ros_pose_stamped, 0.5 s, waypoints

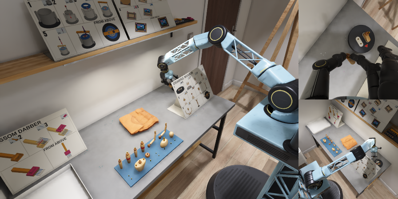R 931 -65 90, 12 -40 -91, -79 -59 16, 9, tips 0 -17 175, 30 95 177, 0 15 177, -30 102 174. Base. Camera -63 919 880, 66 -49 -57, -63 -78 -6
pose: {position: {x: 0.9311, y: -0.0651, z: 0.0902}, orientation: {x: 0.879, y: -0.426, z: 0.145, w: 0.160}}
gripper: {position: 0.0091}
thumb: {thumb_x: 0.0000, thumb_y: -0.0172, thumb_z: 0.1751}
index: {index_x: 0.0303, index_y: 0.0946, index_z: 0.1766}
middle: {middle_x: 0.0000, middle_y: 0.0152, middle_z: 0.1770}
ring: {ring_x: -0.0303, ring_y: 0.1017, ring_z: 0.1741}
base: {forward: 0.0000, left: 0.0000, turn_left: 0.000}

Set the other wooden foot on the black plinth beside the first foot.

pose: {position: {x: 0.9307, y: -0.1058, z: 0.0807}, orientation: {x: 0.860, y: -0.463, z: 0.136, w: 0.164}}
gripper: {position: 0.0000}
thumb: {thumb_x: 0.0000, thumb_y: -0.0040, thumb_z: 0.1698}
index: {index_x: 0.0303, index_y: 0.0943, index_z: 0.1767}
middle: {middle_x: 0.0000, middle_y: -0.0053, middle_z: 0.1672}
ring: {ring_x: -0.0303, ring_y: 0.1077, ring_z: 0.1697}
base: {forward: -0.0002, left: 0.0000, turn_left: 0.000}
